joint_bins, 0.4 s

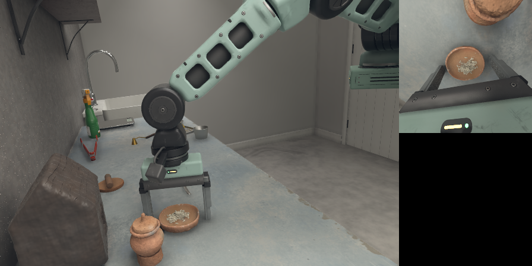R joints -70 74 -34 65 42 53 90, 606 389 15, 0 -1 -100, 86 50 0, 104. Torso joints 726. Camera 334 765 316, 47 -84 -28, -88 -46 -9

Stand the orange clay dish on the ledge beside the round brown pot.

127 125 127 130 127 129 128 241 128
